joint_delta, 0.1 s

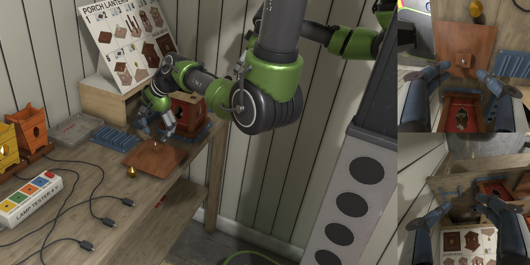R joints -2 -30 127 -39 -76 -87, 357 -273 216, 34 5 -94, -15 99 0, 46, tips 0 -32 146, 12 31 146, -12 31 147. L joints -26 -7 92 -27 -54 -135, 447 86 98, 0 0 -100, 99 15 0, 47, tips 0 33 145, 12 -32 146, -12 -32 146. Torso joints 843. Base. Camera -115 742 668, 44 -71 -55, -83 -56 6

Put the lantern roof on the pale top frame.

R501500500500500499499t500500500i500500500m500500500 L510490509505505490501t500500500i500500500m500500500 B500500500
